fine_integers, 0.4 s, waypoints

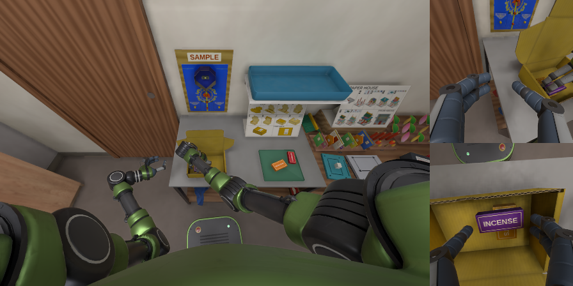R 489 51 851, 2 3 -100, 7 100 3, 98, tips 0 -58 145, 12 57 147, -12 57 146. L 502 278 952, 78 -38 -50, -43 -90 1, 36, tips 0 27 145, 12 -26 146, -12 -26 147. Base. Head -6 57. Camera 103 -4 1725, 54 -6 -84, -10 -99 0
48912,5064,85071,1094,31167,524,9801,0,-5835,14507,1152,5681,14657,-1151,5671,14646,50215,27847,95184,24760,-5621,14285,3606,0,2700,14542,1151,-2615,14636,-1152,-2617,14667,0,0,0,-1004,10001

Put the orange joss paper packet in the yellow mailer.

48730,2998,89347,1263,29761,3735,7468,0,-4505,14507,1151,4465,14656,-1151,4444,14645,50190,27816,95213,24780,-5641,14287,3615,0,2750,14528,1152,-2648,14630,-1152,-2651,14660,-2,5,0,-978,9999
